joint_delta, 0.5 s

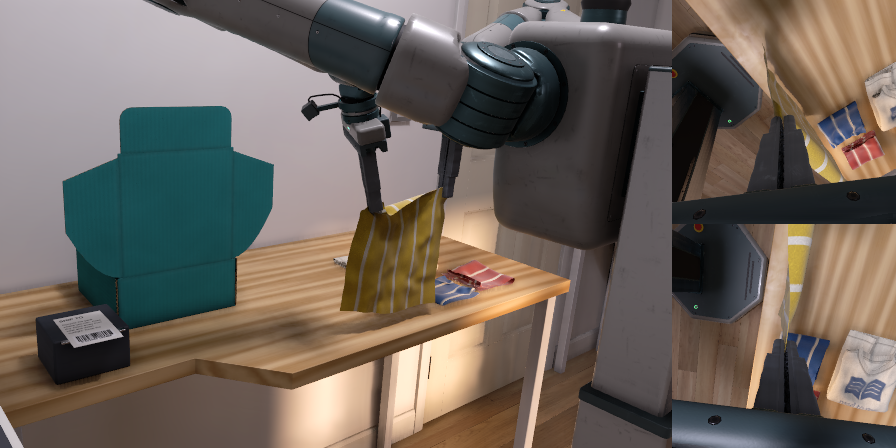R joints 111 33 -107 140 -84 70 13, 389 -111 263, 0 6 -100, 100 0 0, 2. L joints 115 39 -115 142 -87 53 160, 387 93 263, -1 -29 -96, 87 -47 14, 2. Torso joints 806. Base. Camera -420 916 547, 71 -65 -27, -66 -75 6

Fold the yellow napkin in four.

R494499496505490498508498 L426650496517463373413503 B500500500
